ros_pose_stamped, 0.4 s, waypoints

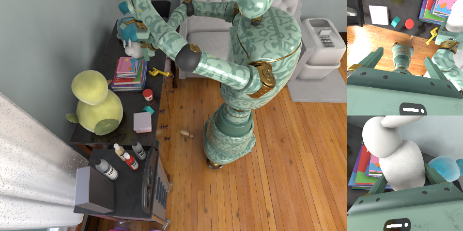R 651 -153 1070, 81 -27 -53, 12 -80 59, 93. L 520 64 1256, 0 0 -100, 0 -100 0, 110. Camera 318 780 1833, 9 -53 -84, -100 -7 -6
right_pose: {position: {x: 0.6515, y: -0.1532, z: 1.0705}, orientation: {x: 0.851, y: 0.197, z: 0.416, w: 0.252}}
right_gripper: {position: 0.0931}
left_pose: {position: {x: 0.5202, y: 0.0640, z: 1.2561}, orientation: {x: -1.000, y: 0.000, z: 0.001, w: 0.000}}
left_gripper: {position: 0.1100}

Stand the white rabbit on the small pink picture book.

right_pose: {position: {x: 0.7091, y: -0.1327, z: 1.0586}, orientation: {x: 0.829, y: 0.073, z: 0.543, w: 0.109}}
right_gripper: {position: 0.0833}
left_pose: {position: {x: 0.5201, y: 0.0640, z: 1.2562}, orientation: {x: -1.000, y: 0.000, z: 0.000, w: 0.000}}
